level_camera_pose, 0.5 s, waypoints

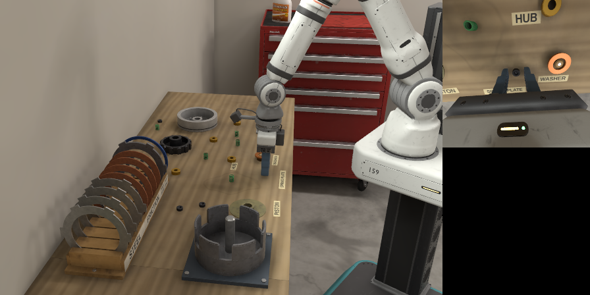R 123 651 1201, -1 100 0, 14 0 99, 31. Base. Camera 666, 0 44 90, 100 0 0
R531663550499600500514500599031 B500500500

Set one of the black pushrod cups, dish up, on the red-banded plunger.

R531663550499600500514500599000
